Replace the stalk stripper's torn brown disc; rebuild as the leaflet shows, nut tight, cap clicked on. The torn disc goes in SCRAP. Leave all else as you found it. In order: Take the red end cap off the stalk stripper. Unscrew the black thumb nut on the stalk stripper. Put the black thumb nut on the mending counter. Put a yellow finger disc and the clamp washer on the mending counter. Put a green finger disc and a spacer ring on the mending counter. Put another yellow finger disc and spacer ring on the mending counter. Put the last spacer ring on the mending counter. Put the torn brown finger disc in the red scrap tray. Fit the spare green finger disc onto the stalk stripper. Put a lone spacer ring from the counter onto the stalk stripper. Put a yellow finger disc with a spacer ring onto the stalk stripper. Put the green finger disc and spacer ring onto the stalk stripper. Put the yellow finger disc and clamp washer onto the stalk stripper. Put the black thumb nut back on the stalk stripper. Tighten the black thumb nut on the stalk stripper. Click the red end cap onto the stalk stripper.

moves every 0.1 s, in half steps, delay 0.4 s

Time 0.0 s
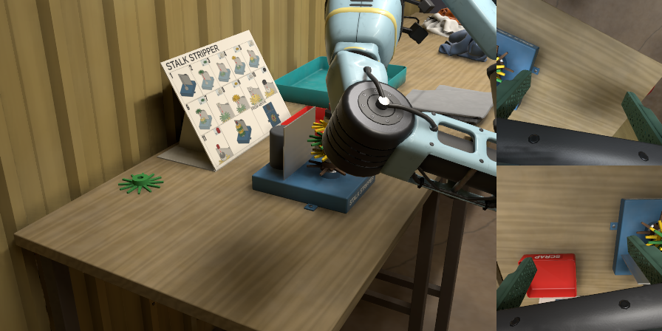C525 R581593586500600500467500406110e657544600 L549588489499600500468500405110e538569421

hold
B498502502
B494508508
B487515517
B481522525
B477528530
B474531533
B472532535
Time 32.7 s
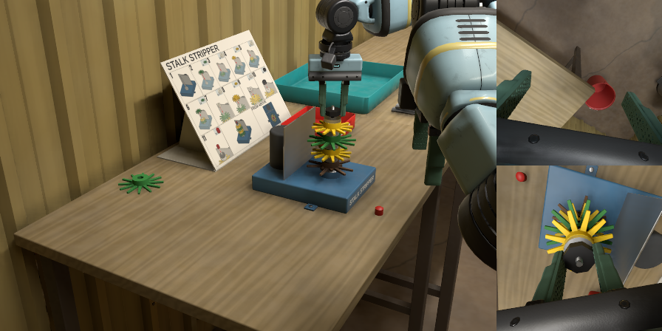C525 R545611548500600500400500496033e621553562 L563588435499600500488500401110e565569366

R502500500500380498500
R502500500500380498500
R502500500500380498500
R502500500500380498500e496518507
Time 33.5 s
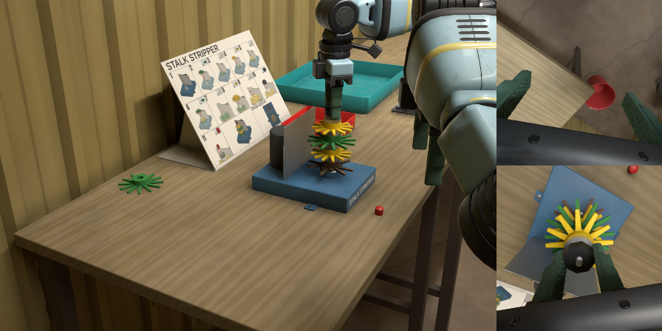C525 R545611548500600500526500403033e620560566 L563588435499600500488500401110e565569366

R502500500500380498500
R502500500500380498500e497516505
R502500500500380500500
R502500500502380500500
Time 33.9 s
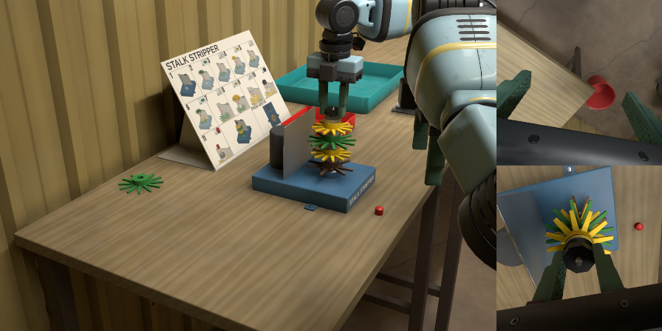C525 R545610548500600500591500459033e620563567 L563588435499600500488500401110e565569366

R502500500502380500500
R502500500500380500500
R502500500500384500500e497512503
R502500500502412500500
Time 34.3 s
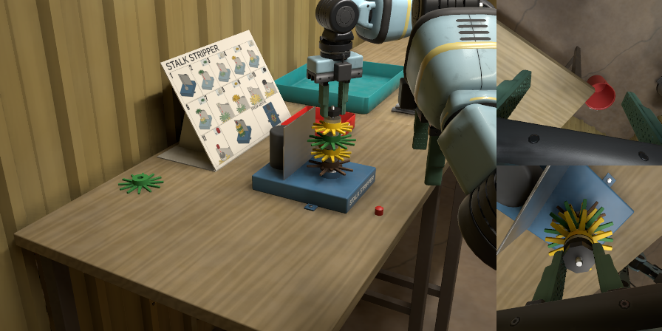C525 R545610548500600499589501545033e619566568 L563588435499600500488500401110e565569366

R502500500502444500500
R502500500500472500500
hold
hold
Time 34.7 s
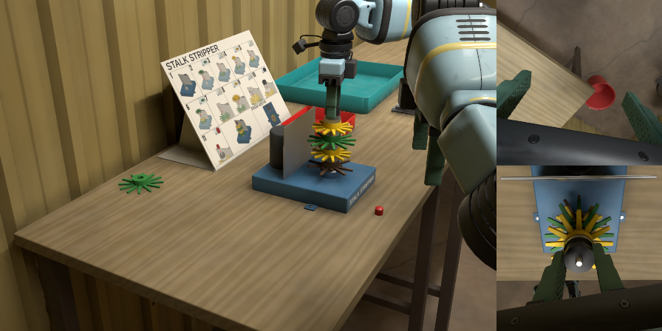C525 R545610548500600499523501597033e619567569 L563589435499600500488500401110e565569366

hold
R502500500502500500514
R502500500502500500513
hold
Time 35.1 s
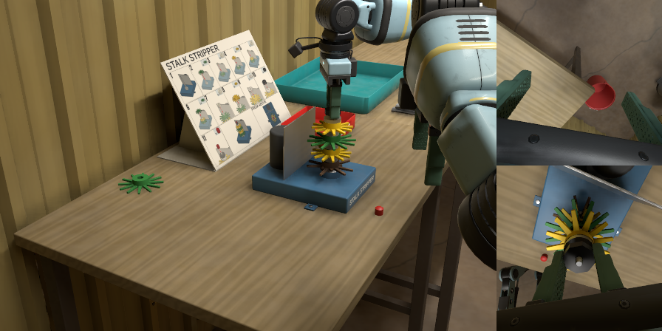C525 R545610548500600499496501600033e619568569 L563588435499600500488500401110e565569366

R498500499500502500500
R498500499500528500500
R500500500500574500500
R500500500500608500500
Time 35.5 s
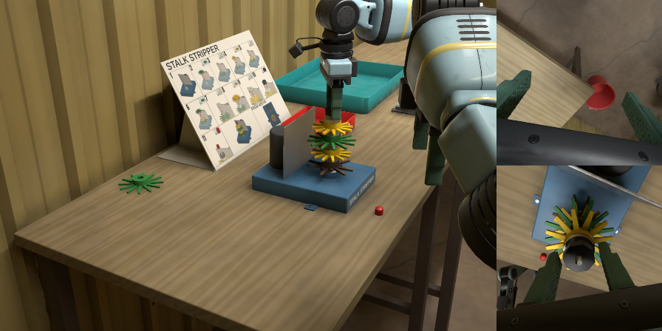C525 R546610548500600500495500600046e619568569 L563588435499600500488500401110e565569366

R500500500500620500500e502496500
R500498500500620500500
R500500502500620500500
R500500500502620500500
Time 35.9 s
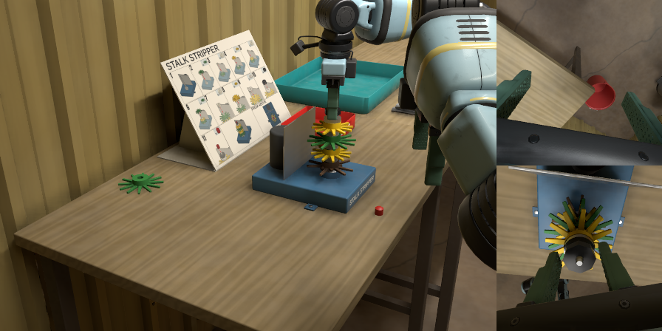C525 R545610548500600500531500595046e619567568 L563588435499600500488500401110e565569366

R500500500502620500500
R500500500500620500500e501494498
R500500500500620502500
R500500500500620500500
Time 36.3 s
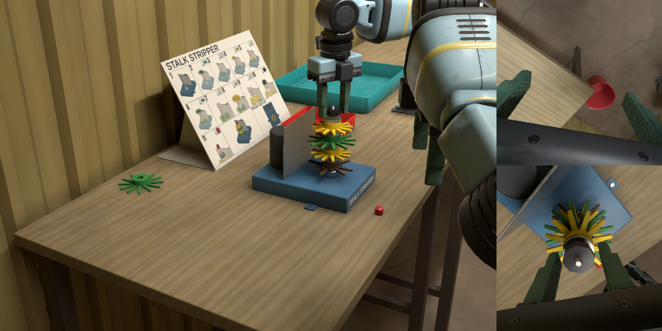C525 R545610548500600500593500536046e619565568 L563588435499600500488500401110e565569366

R500498498500620500500
R500500500500620500500
R500500500500620500500e501492498
R500500502500620500500
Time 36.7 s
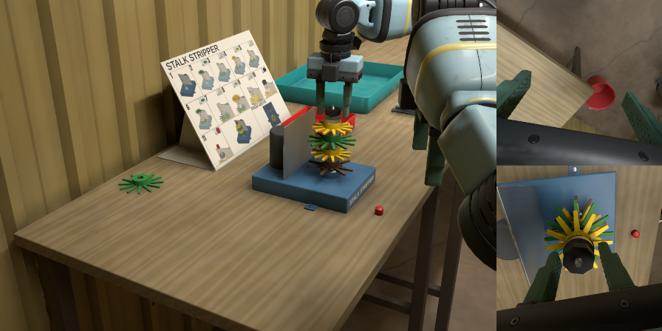C525 R545610548500600500587500450046e620563567 L563588435499600500488500401110e565569366

R500500500500620500500
R500500500500620500500
R500500500500620500500
R500500500500618500500
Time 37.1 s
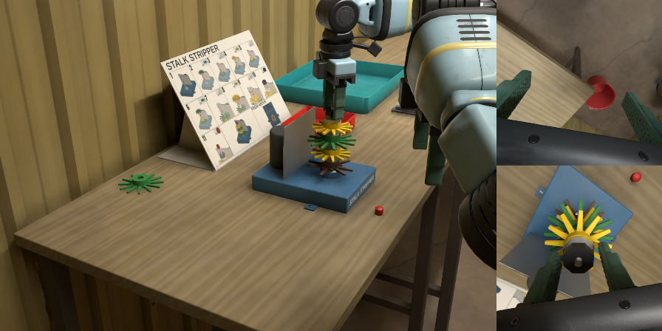C525 R545610548500600500515500401046e620560566 L563588435499600500488500401110e565569366

R500500500500620500500
R500500500500620500500
R500500500500620500500e502488493
R500500500500620500500
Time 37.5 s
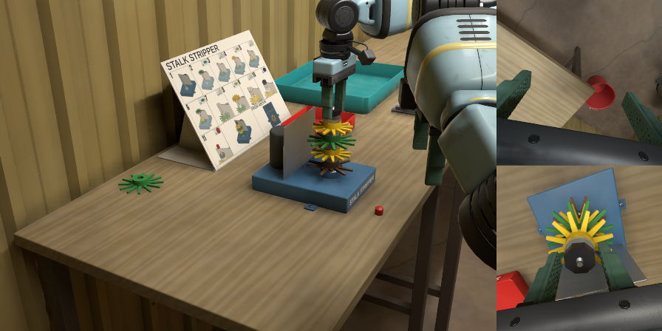C525 R545610548500600500433500426046e621557565 L563588435499600500488500401110e565569366

R500500500502620500500
R500498500502602500500
R500500500500572500500
R500500500500540502460
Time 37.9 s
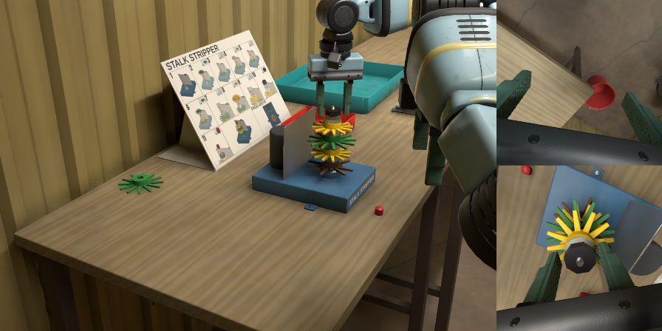C525 R545611548500600499400500505046e621554563 L563588435499600500488500401110e565569366

R500500500500516500460
R500500500500504500460
hold
R502500500500472500500
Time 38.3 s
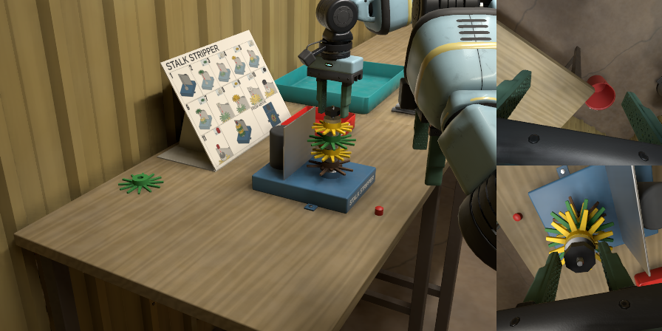C525 R545610548500600500424500565046e621550560 L563588435499600500488500401110e565569366

R502498500500424500500
R502498500500392498500
R501498498500382500500
R501498498500380500500
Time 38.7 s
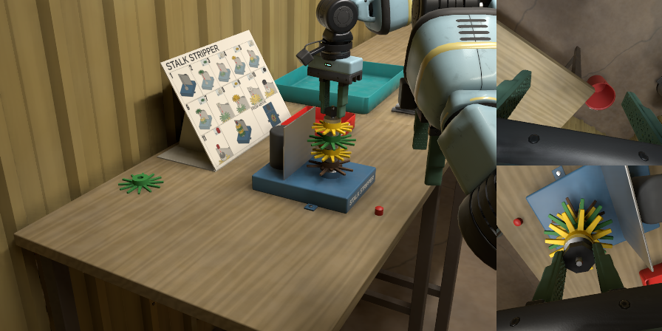C525 R545610548500600500426500567032e621550560 L563588435499600500488500401110e565569366

R501498498500378498500
R501498498500378498500
R502498500500380498500
R502496500500380498500e497522511
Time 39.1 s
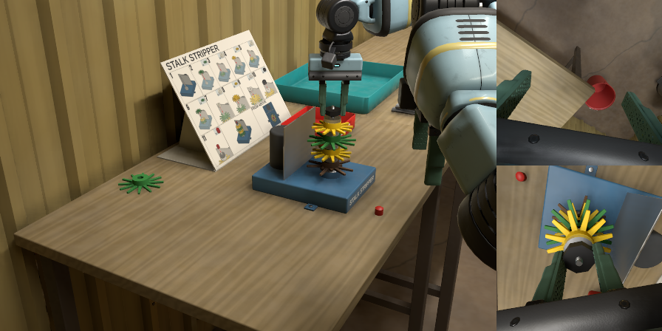C525 R545610548500600500400500496032e621553562 L563588435499600500488500401110e565569366

R504496499500380498500
R504496499500380498500
R504496499500380498500
R502496500500380498500
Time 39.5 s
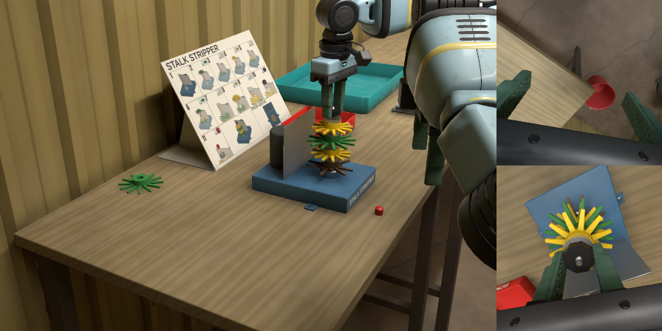C525 R545610548500600500441500419032e621556564 L563588435499600500488500401110e565569366

R502496500500380498500
R502496500502380500500
R502494500502380500500e497514505
R502494500500380498500
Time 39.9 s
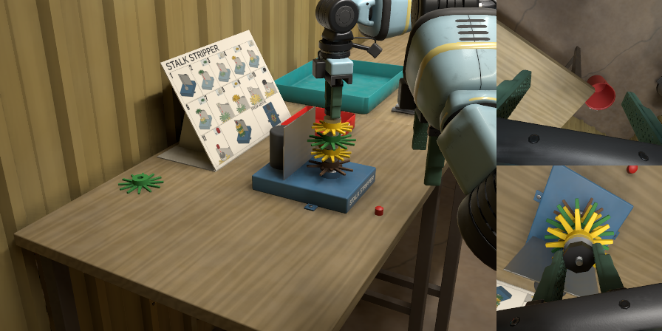C525 R545610548500600500526500403032e620560566 L563589435499600500488500401110e565569366

R502494500500378500500
R502494500502380500500
R502494500502380500500
R502494500500380500500
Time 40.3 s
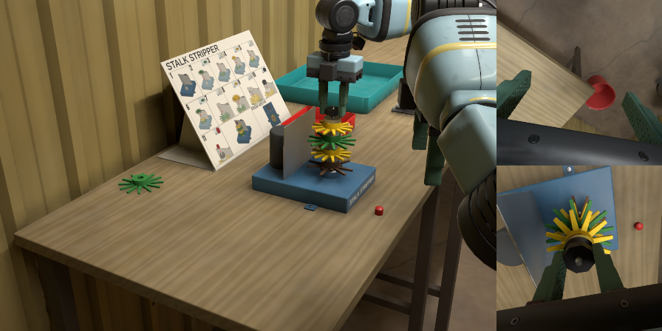C525 R545610548500600500591500459032e620563567 L563589435500600500488500401110e565569366

R502492500500380500500e497512503
R502492500500380500500e495516503
R500492500500380500500
R500492500500398500500
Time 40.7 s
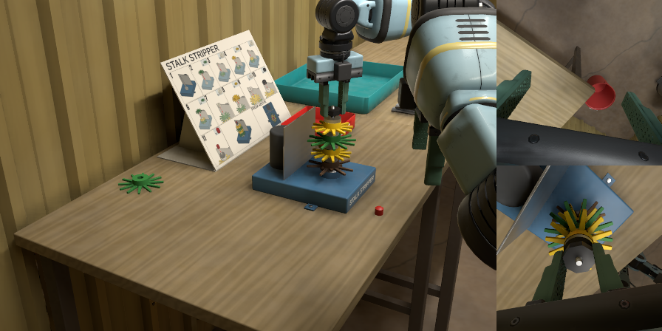C525 R545610548500600500589500545032e620565568 L563588435499600500488500401110e565569366

R502496500500426500500
R500504500500458500500
R500502500500484498500
hold
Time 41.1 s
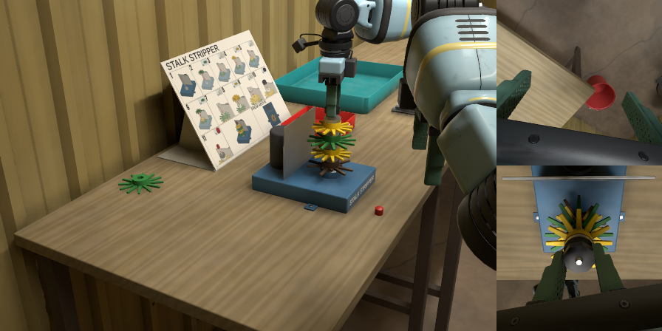C525 R545609548500600500523500597032e619568569 L563588435499600500488500401110e565569366

hold
hold
R500490500
R500478500
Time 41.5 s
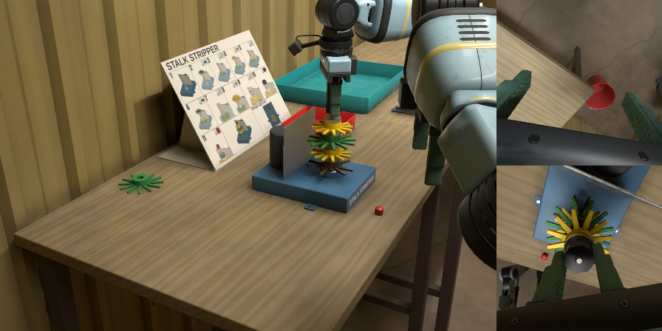C525 R545609548500600500496500600032e619568569 L563588435499600500488500401110e565569366

R500472500
R500474500
R500484500
hold
hold
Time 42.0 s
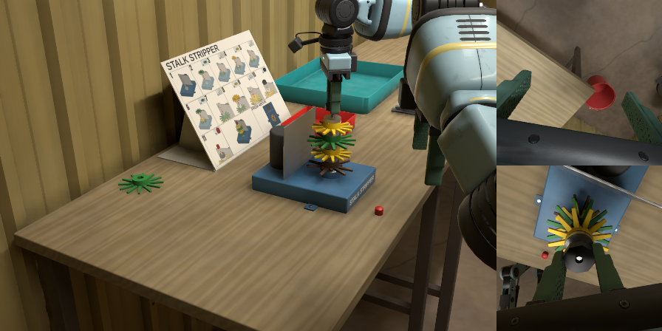C525 R545607548501600500496500600032e618567568 L563588435499600500488500401110e565569366

R506490499500502502500
R517486496500508502500
R542498487500516500500
R562520483500524498500
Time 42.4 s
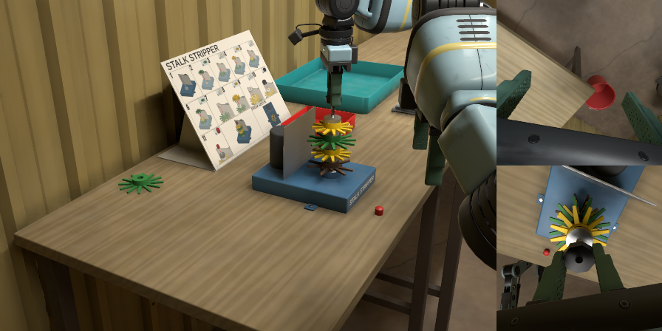C525 R545603548501600500496500600032e618565567 L563588435499600500488500401110e565569366

R570548483500534498500
R568572483500540498500
R560586483498546499500e543548533
R552590485498548500500
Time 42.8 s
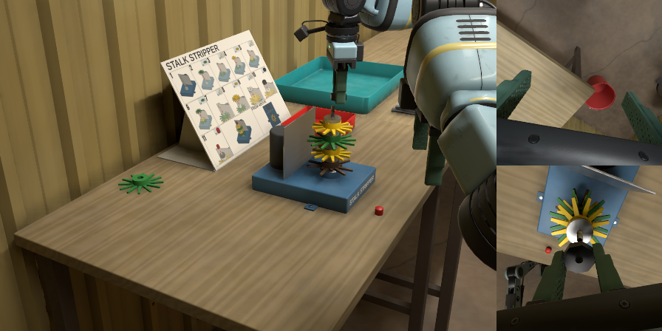C525 R550602546500600500502500600032e622565569 L563588435499600500488500401110e565569366

R547594488500548500500
R543596489500548498500
R538598488500546498500
R534596489500542500500
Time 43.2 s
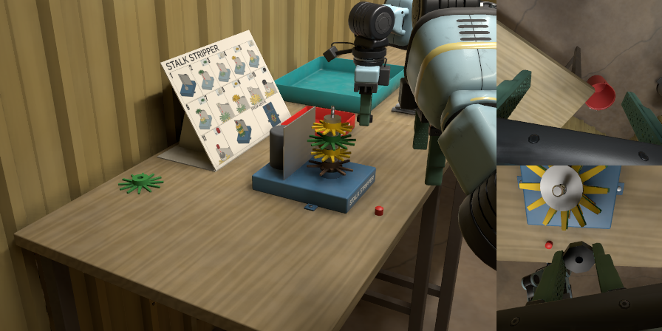C525 R564616543500600500531500595032e632572577 L563588435499600500488500401110e565569366

R531592492500536500500
R523582494498528500500
R514562497498518500500
R506542499500508500500
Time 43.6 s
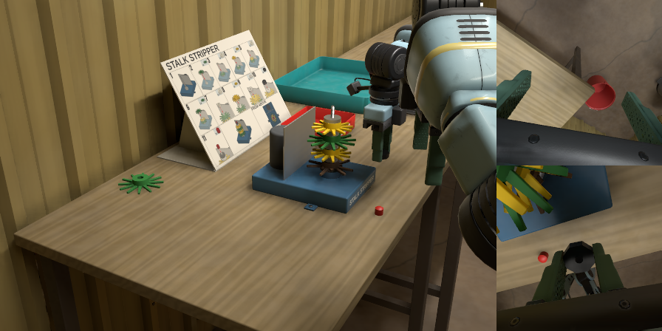C525 R573636541501600500562500579032e639580580 L563588435499600500488500401110e565569366

R502528500
R500518500
R500510500
hold
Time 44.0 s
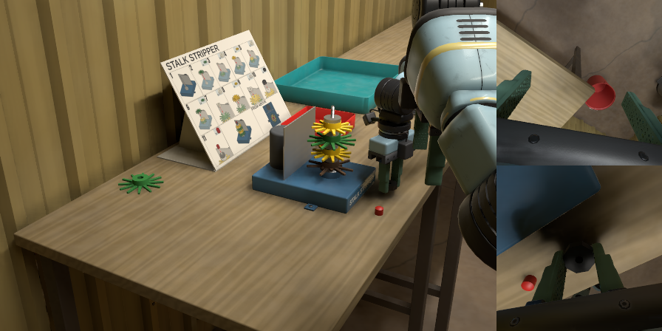C525 R578654539501600499577500564032e641585582 L563588435499600500488500401110e565569366

hold
R500504500
R500500500500500500514
R500500500500500500513
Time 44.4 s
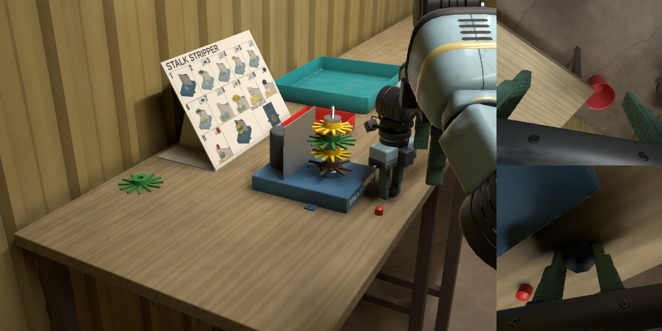C525 R578657539500600500578500563032e641586582 L563588435499600500488500401110e565569366

Re500510502
hold
R500498502500500500509
R500486500
R498470500500498502500
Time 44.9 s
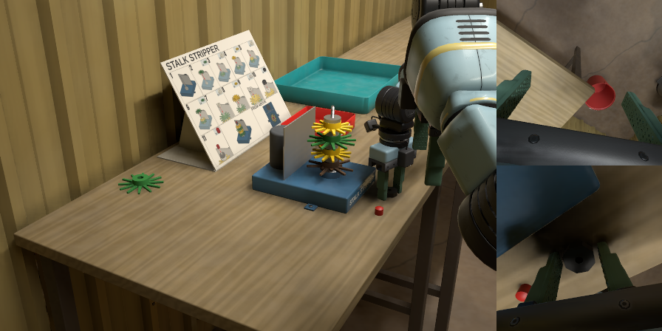C525 R578657539500600500578500563045e641586582 L563589435499600500488500401110e565569366

R493448504513490511500
R485428508527480524504
R469408510539468540500
R454396514546460552503
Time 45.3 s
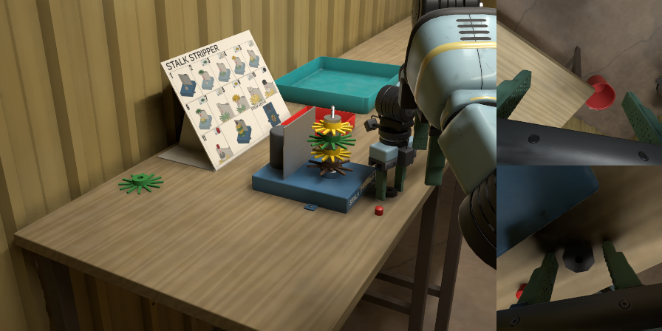C525 R578656539500600500578500563054e641587582 L563589435499600500488500401110e565569366

R442394516548458560500
R434396516542458562500
R429402514531466552500
R427408514520476540500
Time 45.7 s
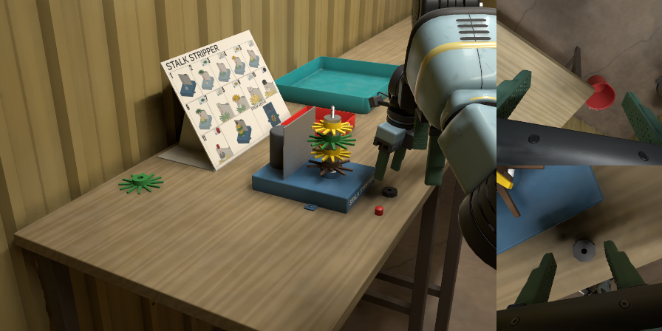C525 R575641541482597516568501573058e644583582 L563588435499600500488500401110e565569366

R428420516510488522500e484488496
R434436516504496507500
R450462513
R467480508
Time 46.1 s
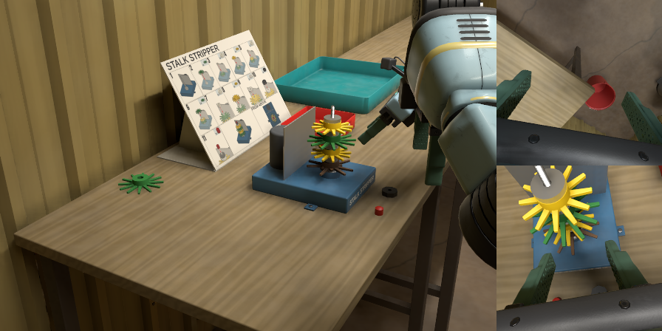C525 R561619544438572530544500590061e649582583 L563588435499600500488500401110e565569366

R484494504
hold
hold
hold
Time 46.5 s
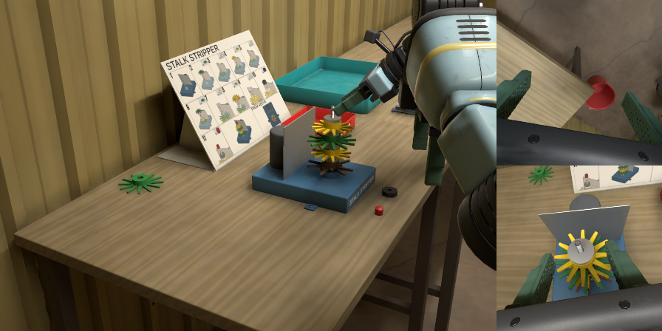C525 R548605547430565529538500592061e644578581 L563588435499600500488500401110e565569366

R497512503
R493524506
R491538506
R489542507
R493536504
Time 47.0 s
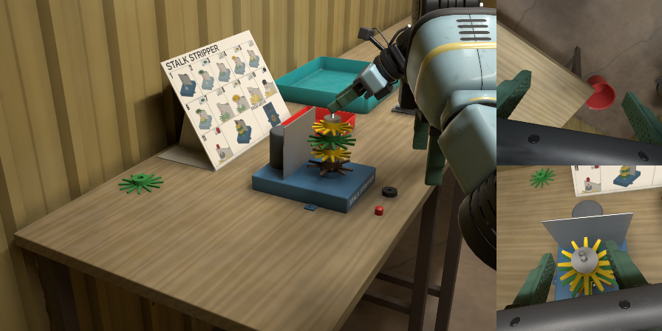C525 R546604547429565529538500592061e643577581 L563588435499600500488500401110e565569366

R498526500
hold
R500504500
hold
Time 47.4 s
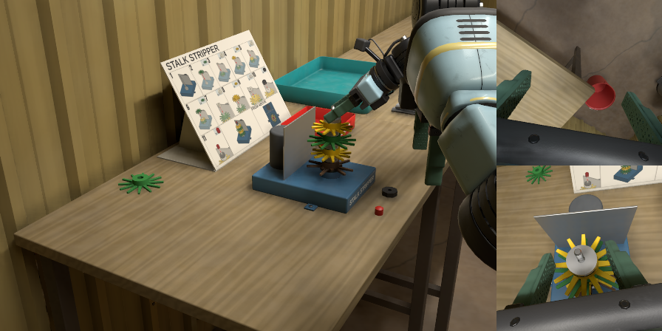C525 R544611549430565529538500592061e642579581 L563588435499600500488500401110e565569366

R500500500500500500460
R500500500500500500460
R500500500500500500460
R500500500500500500460
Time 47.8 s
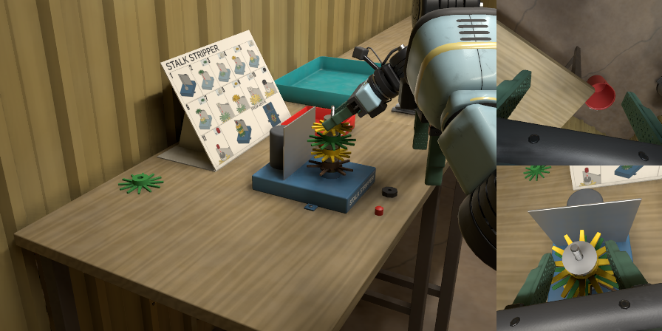C525 R543615549429564529538500592061e642580581 L563588435499600500488500401110e565569366

R500500500500500500490
R500500500500500500490
R500500500500500500490
hold
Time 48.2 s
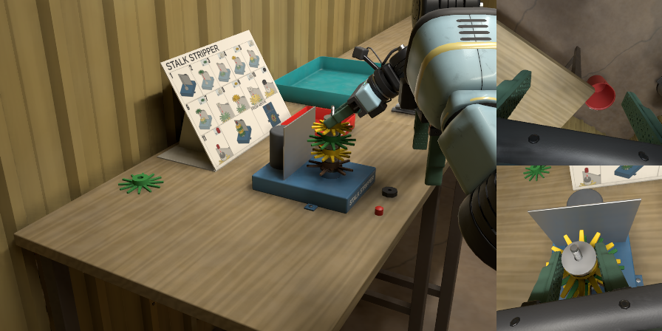C525 R543614549429564530539500592038e642580581 L563588435499600500488500401110e565569366

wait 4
R500488500
R500472500
R500448500
R500434500
R500442500e497488497
R498462500
R500484500
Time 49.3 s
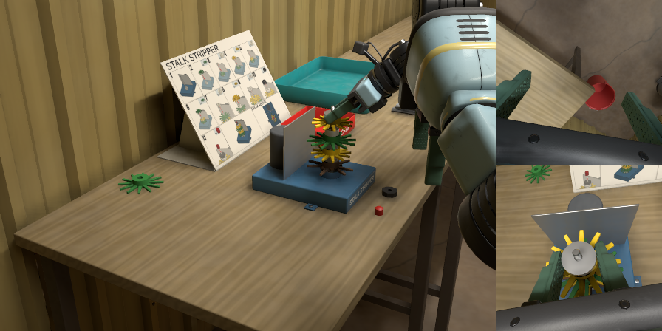C525 R543611549429564529538500592038e642579581 L563588435499600500488500401110e565569366

hold
R500498500
hold
hold
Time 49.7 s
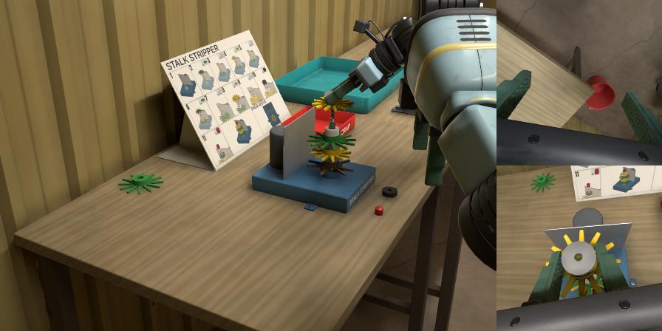C525 R543600549430565529538500592038e642576580 L563588435499600500488500401110e565569366

hold
R504490507
R510482516
R526488539500498500500
R540504560
R544528569
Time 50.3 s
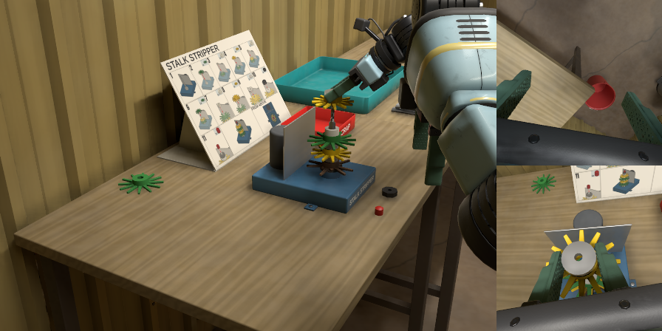C525 R543600549429564529538500592038e642576580 L563588435499600500488500401110e565569366

R542548568500498500500
R538564561
R536572553500498500500
R532576548500498500500
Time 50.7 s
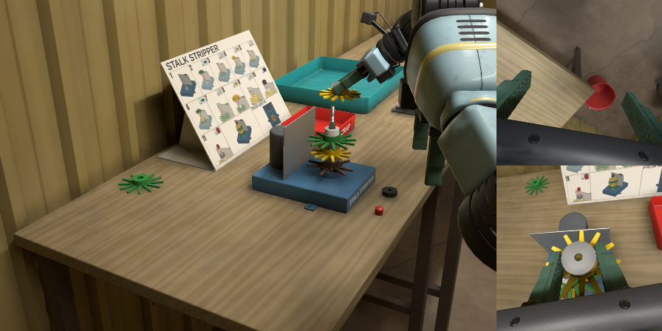C525 R550599559429564529537500593038e650580583 L563588435499600500488500401110e565569366

R530578546500498500500
R529582542500498500500e559542489
R526586539500496500500
R525586535
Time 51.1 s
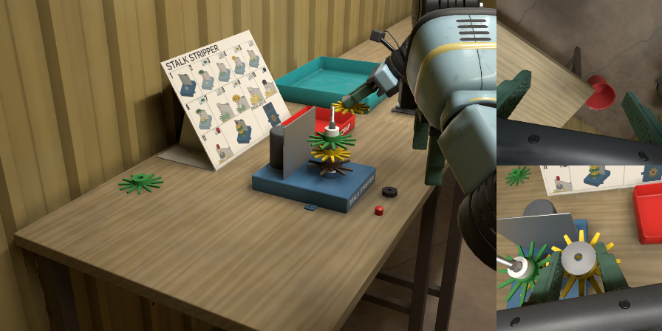C525 R557612571429564528536500593038e665595584 L563588435499600500488500401110e565569366

R523588533
R520586530500498500500
R516584525
R512568514
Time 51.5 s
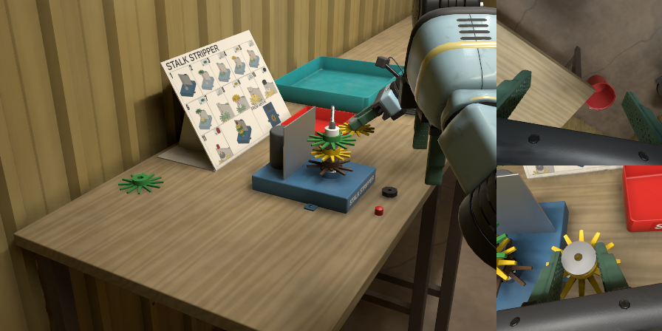C525 R563630580428564526534500594038e677604582 L563588435499600500488500401110e565569366

R505548505
R502530501
R500518500
R502512500
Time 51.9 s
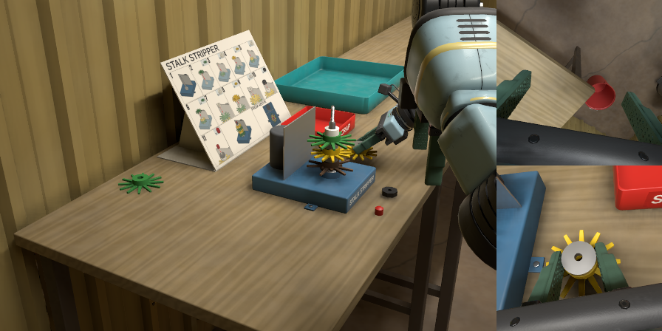C525 R567649586428564525533500594038e683609580 L563588435499600500488500401110e565569366

hold
hold
R502508500
R502502500499500496515
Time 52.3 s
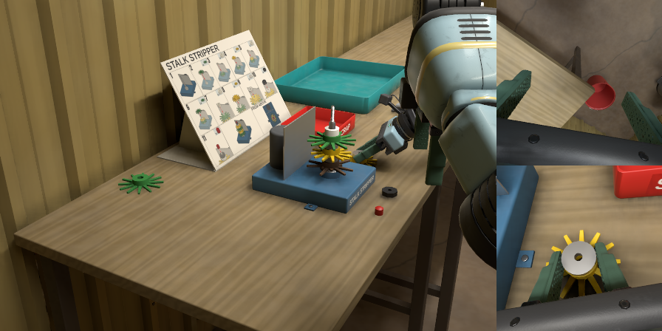C525 R567653587427564525533500594038e684610580 L563588435499600500488500401110e565569366

R502502500499500496511
hold
hold
R500496500500500500513
R498486500
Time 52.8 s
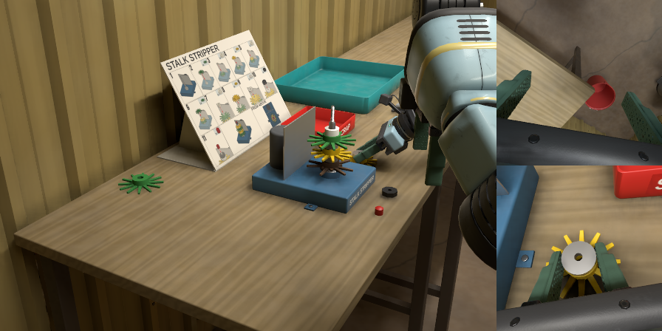C525 R567653587427564525533500594042e684610579 L563589435499600500488500401110e565569366

R500472498
R502454485
R504440468
R503432448500502500500
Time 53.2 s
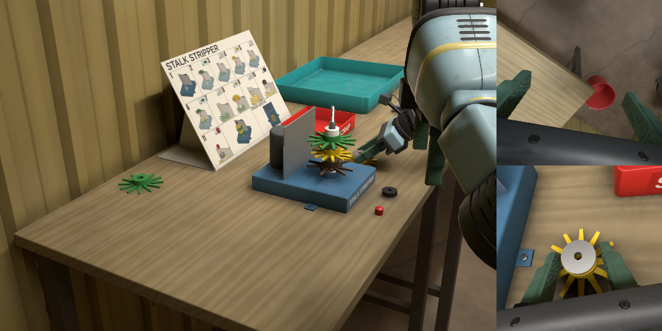C525 R567653587428564525533500594049e684610579 L563588435499600500488500401110e565569366

R500428432
R491426424500504500500
R481428422
R467430426500504500500
